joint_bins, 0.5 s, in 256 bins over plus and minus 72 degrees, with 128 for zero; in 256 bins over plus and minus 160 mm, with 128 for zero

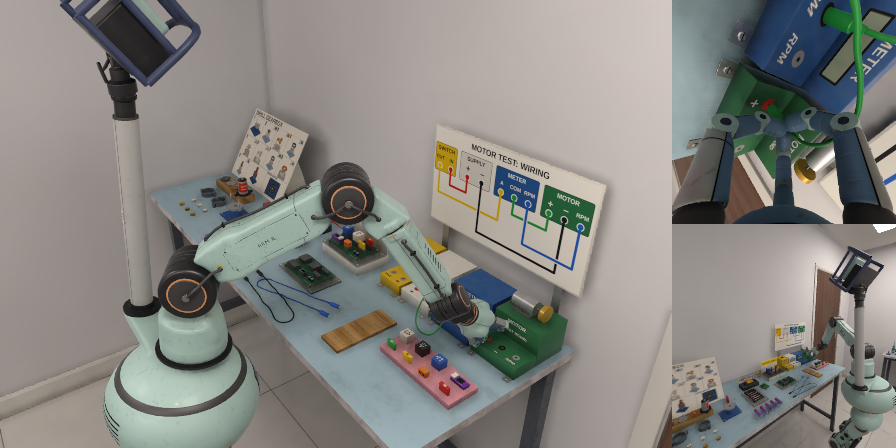R joints 31 50 92 104 30 -131, 632 -264 69, 72 8 -69, 68 8 73, 1, tips 0 -6 129, 9 4 133, -8 4 133. Torso joints 299. Base. Camera -311 -998 998, 48 73 -48, 83 -56 -2

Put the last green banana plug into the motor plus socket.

128 131 127 131 129 125 12 128 128 128 128 128 128 128 128 128 128 128 128 128
